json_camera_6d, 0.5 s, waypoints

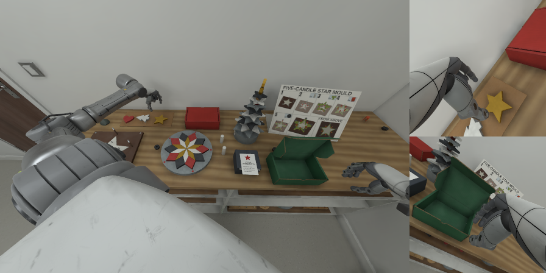R 535 163 496, 1 51 86, 6 -86 51, 29, tips 15 28 134, 24 74 136, 6 74 135, -12 74 131. L -311 -197 873, 0 62 78, -43 71 -56, 48, tips 11 -7 134, 16 -96 136, 7 -47 80, -11 -43 71. Base. Head 36 51. Camera 696, 0 -63 -78
{"right": {"position": [0.535, 0.163, 0.496], "rotation": [-0.998, -0.048, 0.039, 0.061, -0.860, 0.507], "gripper": 0.029, "thumb": [0.015, 0.028, 0.134], "index": [0.024, 0.074, 0.136], "middle": [0.006, 0.074, 0.135], "ring": [-0.012, 0.074, 0.131]}, "left": {"position": [-0.311, -0.197, 0.873], "rotation": [0.904, 0.333, -0.268, -0.427, 0.707, -0.564], "gripper": 0.048, "thumb": [0.011, -0.007, 0.134], "index": [0.016, -0.096, 0.136], "middle": [0.007, -0.047, 0.080], "ring": [-0.011, -0.043, 0.071]}, "base": [0.000, 0.000, 0.000], "head": [0.626, 0.893]}

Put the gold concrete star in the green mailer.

{"right": {"position": [0.535, 0.163, 0.496], "rotation": [-0.998, -0.048, 0.038, 0.061, -0.860, 0.506], "gripper": 0.030, "thumb": [0.014, 0.028, 0.134], "index": [0.025, 0.074, 0.136], "middle": [0.006, 0.074, 0.135], "ring": [-0.012, 0.074, 0.131]}, "left": {"position": [-0.303, -0.122, 0.962], "rotation": [0.904, 0.332, -0.269, -0.427, 0.706, -0.564], "gripper": 0.049, "thumb": [0.011, -0.007, 0.134], "index": [0.016, -0.096, 0.136], "middle": [0.007, -0.047, 0.081], "ring": [-0.011, -0.043, 0.072]}, "base": [0.000, 0.000, 0.000], "head": [0.626, 0.891]}
